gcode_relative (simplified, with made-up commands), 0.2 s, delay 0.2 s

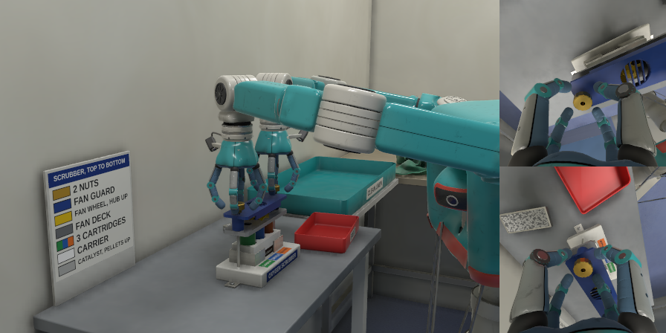R 486 -69 958, 0 0 -100, 5 100 0, 46, tips 0 -30 123, 31 0 123, 0 30 123, -30 0 123. L 550 84 960, 1 0 -100, -5 -100 0, 47, tips 0 30 123, 30 0 123, 0 -30 123, -30 0 123. Base. Camera 446 1161 1251, 7 -98 -20, -100 -7 -1

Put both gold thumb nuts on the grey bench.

T1 G91 G1 X0.0 Y0.0 Z0.0 A0.0 B0.0 C0.2 S31.7
T1 M100 (thumb) 0.0 2.1 0.0
T1 M100 (index) -2.4 0.0 0.0
T1 M100 (middle) 0.0 -1.9 0.0
T1 M100 (ring) 3.1 0.0 0.0
T2 G91 G1 X0.0 Y0.0 Z0.4 A0.0 B0.0 C0.2 S33.4
T2 M100 (thumb) 0.0 -2.5 0.0
T2 M100 (index) -3.1 0.0 0.0
T2 M100 (middle) 0.0 3.1 0.0
T2 M100 (ring) 3.0 0.0 0.0
